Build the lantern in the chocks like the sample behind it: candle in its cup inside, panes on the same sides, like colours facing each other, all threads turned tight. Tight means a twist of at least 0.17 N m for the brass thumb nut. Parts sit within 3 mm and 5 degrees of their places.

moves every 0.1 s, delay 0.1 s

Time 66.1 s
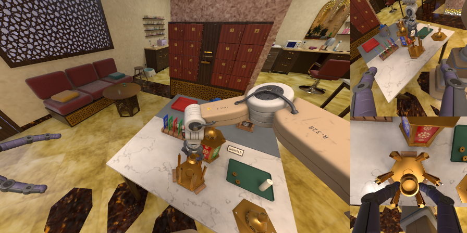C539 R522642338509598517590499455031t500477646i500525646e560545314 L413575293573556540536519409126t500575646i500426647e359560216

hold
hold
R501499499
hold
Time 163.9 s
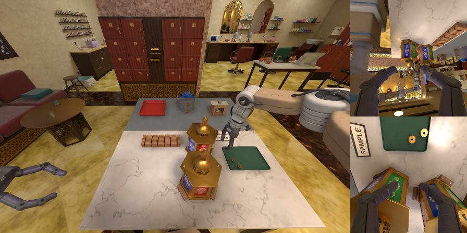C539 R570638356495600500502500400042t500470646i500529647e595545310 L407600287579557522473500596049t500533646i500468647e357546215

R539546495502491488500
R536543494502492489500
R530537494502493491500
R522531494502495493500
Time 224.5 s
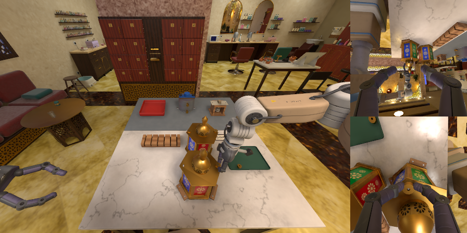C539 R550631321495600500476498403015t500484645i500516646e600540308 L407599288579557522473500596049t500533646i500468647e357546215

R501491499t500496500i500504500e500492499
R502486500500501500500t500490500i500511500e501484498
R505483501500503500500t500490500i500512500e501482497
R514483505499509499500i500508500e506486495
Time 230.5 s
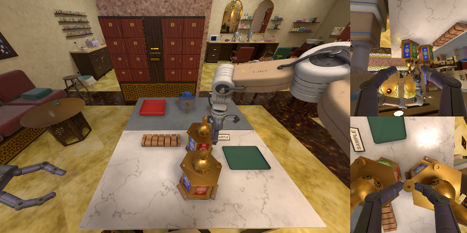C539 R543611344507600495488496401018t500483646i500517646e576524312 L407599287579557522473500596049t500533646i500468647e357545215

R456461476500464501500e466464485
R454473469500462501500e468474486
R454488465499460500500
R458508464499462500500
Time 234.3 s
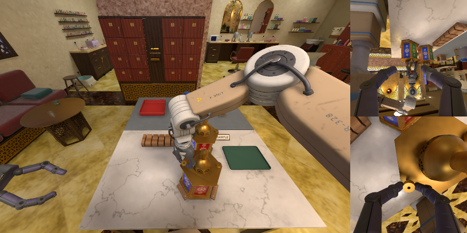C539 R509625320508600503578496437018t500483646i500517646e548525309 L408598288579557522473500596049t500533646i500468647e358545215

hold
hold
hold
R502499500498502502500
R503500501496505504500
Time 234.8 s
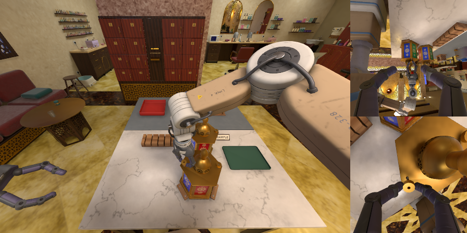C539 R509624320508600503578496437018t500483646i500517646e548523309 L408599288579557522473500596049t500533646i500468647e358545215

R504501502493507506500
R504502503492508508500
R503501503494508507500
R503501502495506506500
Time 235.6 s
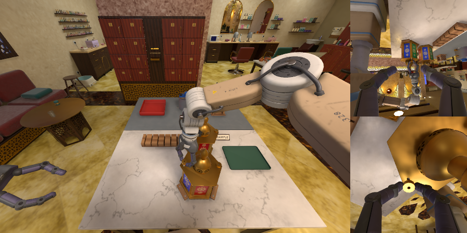C539 R510625322492599488567496426018t500483646i500517646e561528313 L407599287579557522473500596049t500533646i500468647e358545215

hold
R501502499
R502505499
R502506499
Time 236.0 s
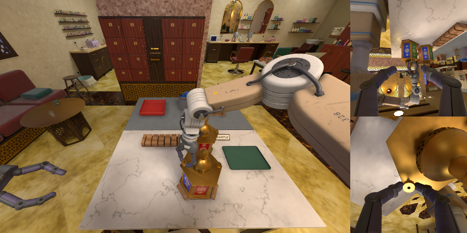C539 R510626322492599488567496425018t500483646i500517646e561529313 L407599287579557522473500596049t500533646i500468647e358545215

R501506499
R501504499
R502502499
R502501499
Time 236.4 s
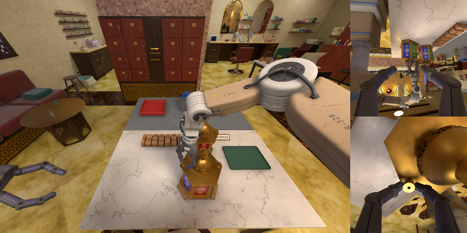C539 R510629322492599488567496426018t500483646i500517646e560531313 L408599287579557522473500596049t500533646i500468647e358545215

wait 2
Rt500508497i500488496
Rt500503499i500496499
Rt500499500i500501500
Rt500497500i500503500
Rt500496500i500504500
hold
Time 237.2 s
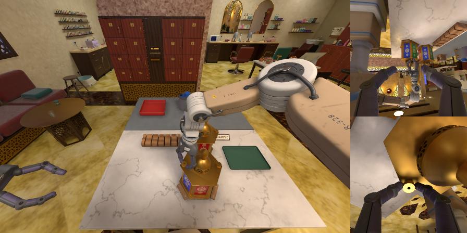C539 R510629322492599488567496425022t500481646i500519646e561531314 L408599288579557522473500596049t500533646i500468647e358545215

Rt500497500
hold
hold
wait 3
R501499499501500499500
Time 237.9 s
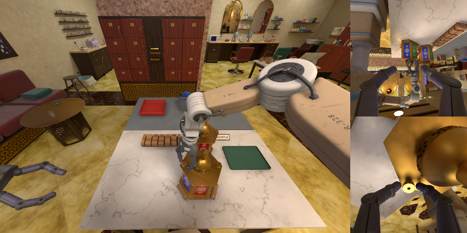C539 R510629322492599488567496425029t500477646i500522647e561531313 L408599287579557522473500596049t500533646i500468647e358545215

R500498498503501496500
R500498497505502494500i500501500
R500498497508503491500
R500497497509503489500
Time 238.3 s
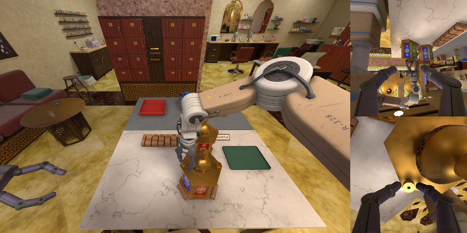C539 R510629322499600494565496424029t500477646i500523647e557530313 L407599287579557522473500596049t500533646i500468647e358545215

R500497498508502491500
R500498498507502493500
hold
hold
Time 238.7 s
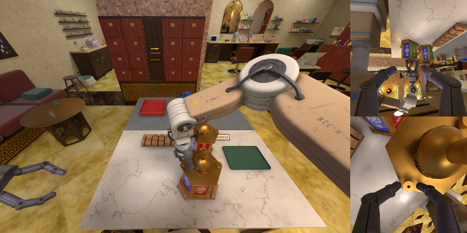C539 R509629322511599505562497421030t500477646i500523647e547529310 L408599288579557522473500596049t500533646i500468647e358545215

hold
hold
hold
R501500498
hold
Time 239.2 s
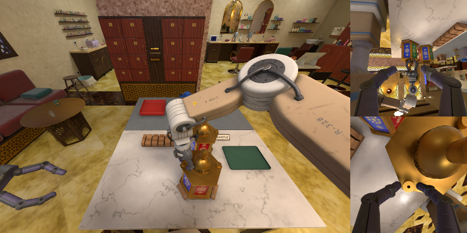C539 R509629322511599505562497421030t500477646i500523647e546529310 L408598288579557522473500596049t500533646i500468647e358545215

hold
hold
R501498499500501499500t500505500i500495500
hold
Rt500505500i500495500
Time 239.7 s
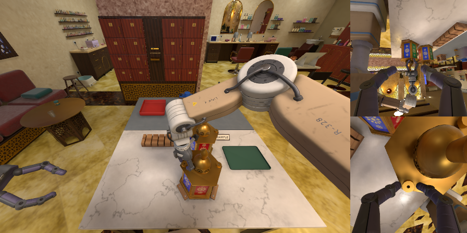C539 R509629321512599505561496421028t500478646i500522647e546529310 L408599288579557522473500596049t500533646i500468647e358545215

R502499499500501500500t500500501i500495500
Rt500506498i500491497
R502499498501503500500t500516493i500478490
R501499499502509499500t500525488i500467482
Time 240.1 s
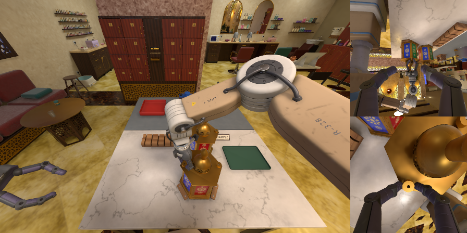C539 R509629321512599504560496420020t500481647i500518647e546529310 L408599288579557522473500596049t500533646i500468647e358545215

R501499499502517497500i500469483
R500498499503530496500t500525488i500467482
R500498499504543495500
R501498499504550497500e489508497
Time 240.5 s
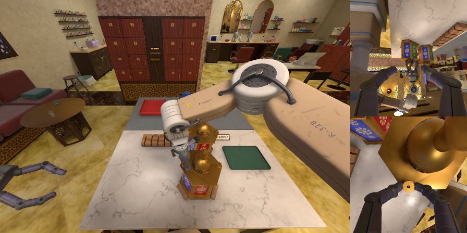C539 R509629321517598504536497407017t500483645i500516646e543531309 L408599287579557522473500596049t500533646i500468647e358545215

R502498499504551501500
R502498499505552505500e512501505
R503498499506553507500
R503498498507552506500
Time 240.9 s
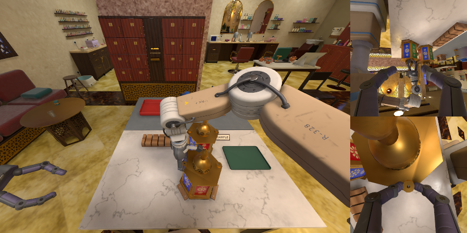C539 R509629321516599496460502408017t500483645i500516646e544534310 L408599287579557522473500596049t500533646i500468647e358545215

R503498498508552505500e518501505
R502498498508553503500
R502498498506553501500e505499501
R502498499504552500500e500499500
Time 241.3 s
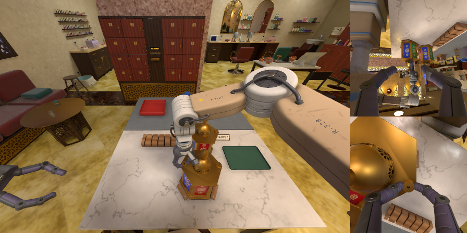C539 R509629321505600499406505466017t500483645i500516645e553535313 L408599287579557522473500596049t500533646i500468647e358545215

R501498499503553500500e497498499
R502498499503553500500
R502498498503553500500e496500499
R502498499502553500500
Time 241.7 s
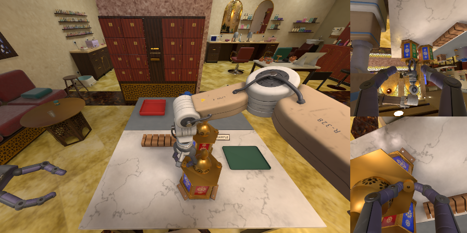C539 R509629321505600500410504544017t500483645i500516646e554535313 L408598287579557522473500596049t500533646i500468647e358545215

R502498499502551500500e498505500
R502498498502545500500
R502498498502534500500
R502498499501520500500e500509501
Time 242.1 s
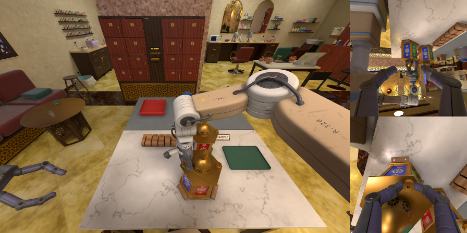C539 R509629321504600500464501593016t500483645i500516646e554537313 L408599287579557522473500596049t500533646i500468647e358545215

hold
hold
R501498499500498500500t500518492i500475488
R501497499500495500500t500506498i500491497e494494498
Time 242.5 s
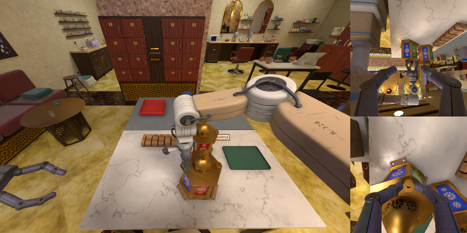C539 R509629321504600500481501598016t500483645i500516646e555539314 L408599287579557522473500596049t500533646i500468647e358545215

R501495499499486500500t500499500i500501500e493486497
R501493499499475500500t500497500i500503500
R501490499498461500500t500496500i500503500
R502489499497449500500
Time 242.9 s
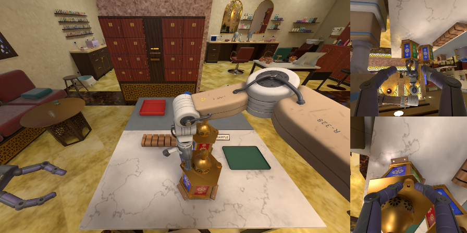C539 R509628322505600500461502592021t500481646i500519646e554535313 L408599287579557522473500596049t500533646i500468647e358545215

R502492499497444500500i500502500
R501496499497444500500t500499500i500502500
R501498499497443500500t500499500i500502500
R501499499497444500500
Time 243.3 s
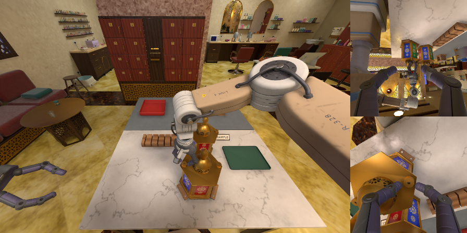C539 R509625322505600500406505534026t500478646i500521646e553529312 L408599288579557522473500596049t500533646i500468647e358545215

R501499499496443500500t500499500e490489495
R501499499494443499500
R501499500492442497500
R500499500491443494500e473501491
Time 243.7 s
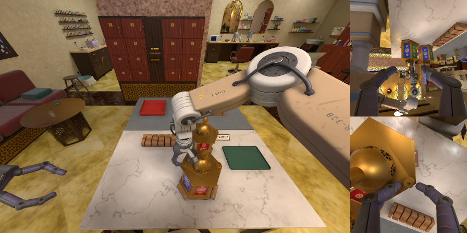C539 R509625322507600498413505451029t500477646i500522646e549525310 L408599288579557522473500596049t500533646i500468647e358545215

R500498499493444493500e473508492
R500500498494443494500e477510493
R501503497496445497500e489507497
R502505497497445501500i500501500e501505502
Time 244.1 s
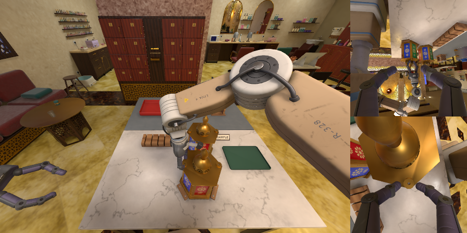C539 R509625322519598497481501402029t500477646i500522646e540526306 L408599288579557522473500596049t500533646i500468647e358545215

R503506498497452504500e509503505
R503506499497461505500
R502504499497474504500
R501502499498485502500
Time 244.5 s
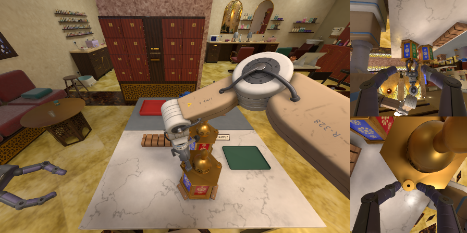C539 R509628322514599505551497414030t500477646i500523646e543527308 L408599288579557522473500596049t500533646i500468647e358545215

R501500499499493501500
hold
hold
hold
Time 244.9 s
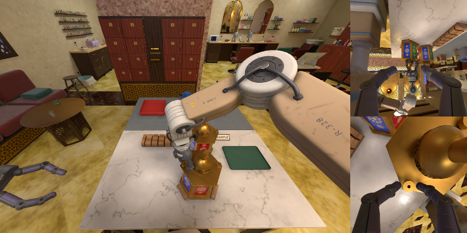C539 R509629322512599505563496422030t500477646i500523646e545527309 L408599288579557522473500596049t500533646i500468647e358545215

R502499498500498501500t500505500i500496500
R502499498499496502500
Rt500505500i500496500
R502499499500500500500t500499500i500496501
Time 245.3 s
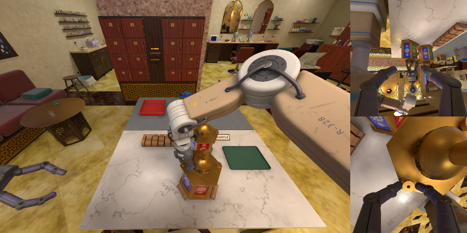C539 R509629322510599504565497424024t500480646i500520646e546527309 L408599288579557522473500596049t500533646i500468647e358545215

R501499498500502500500t500499500i500496501
R501499498501503500500t500506498i500494498
R501499499502508499500t500517493i500481491
R501499499502517497500t500526489i500469483
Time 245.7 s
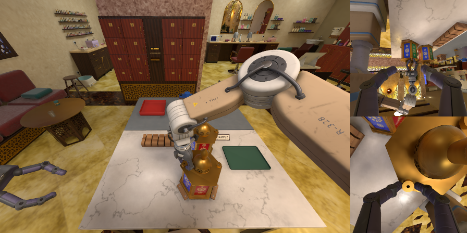C539 R509629321510599505562497422021t500480646i500518647e546527309 L408599288579557522473500596049t500533646i500468647e358545215

R501498499503531495500t500526487i500466481
R501498499505544495500t500526488
R501498499504550497500i500466481
R501498499503553500500
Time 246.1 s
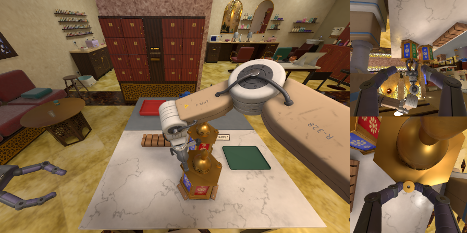C539 R509629321519598502514499401017t500483645i500517646e542531308 L408599287579557522473500596049t500533646i500468647e358545215

R502498499504553503500e510507505
R502498499506554506500e519502507
R502498498508554507500
R503498498509554506500e521501506
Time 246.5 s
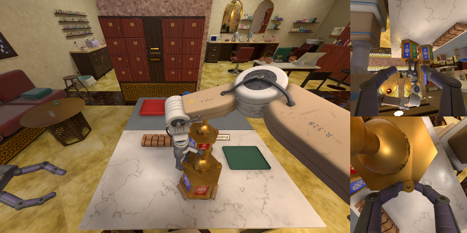C539 R509629321511599496438504422017t500483645i500517646e546534311 L408599287579557522473500596049t500533646i500468647e358545215

R502498498508554503500
R501498499506554501500e501499500
R501498499504554500500e500498500
R501498499503553500500t500524488i500467482e499499500
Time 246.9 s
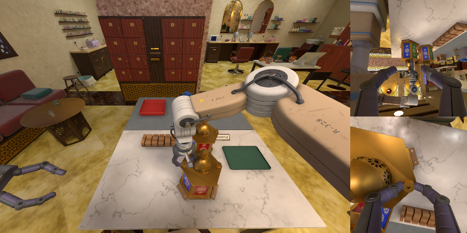C539 R509629321506600500400506493017t500483646i500517646e553535313 L407598287579557522473500596049t500533646i500468647e358545215

R502498499503553500500e499500500
R502498499503553500500e497499499
R502498499503553500500
R502498499503552500500
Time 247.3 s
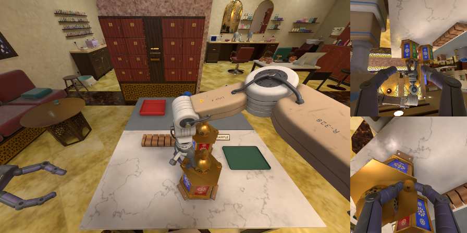C539 R509629321506600500426504567017t500483646i500517646e553534313 L408599287579557522473500596049t500533646i500468647e358545215

R502498499502546500500
R502498499501534500500
R502498499501519500500
hold
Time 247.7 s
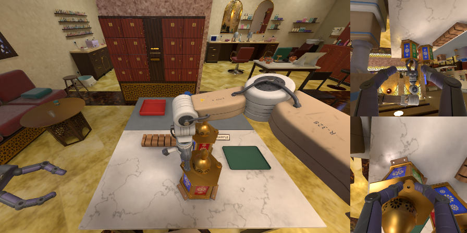C539 R509629321505600499478502598017t500483645i500517646e554539313 L408598287579557522473500596049t500533646i500468647e358545215

hold
R502498499500498500500t500518492i500475488e495493498
R501498499500495500500t500506498i500491497e494492498
R501495499500486500500t500499500i500501500e495490498
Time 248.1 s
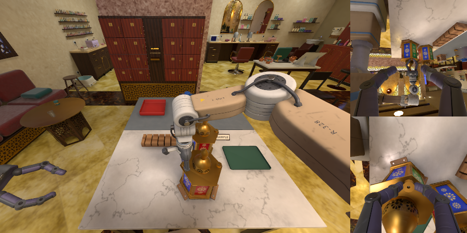C539 R509629321506600500479501598017t500483646i500517646e554538313 L408598287579557522473500596049t500533646i500468647e358545215

R502493500499475500500t500497500i500503500e494488497
R502490499498462500500t500497500i500503500e494484496
R501489499497451500500
R501492499497447500500t500498500
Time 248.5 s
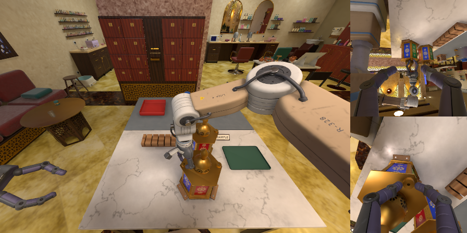C539 R509627322506600500438503579024t500479646i500520646e553532312 L408599287579557522473500596049t500533646i500468647e358545215

R501496499497445500500t500498500i500502500
R501498499497446500500
R501499499497447500500t500499500
R502499498496446500500
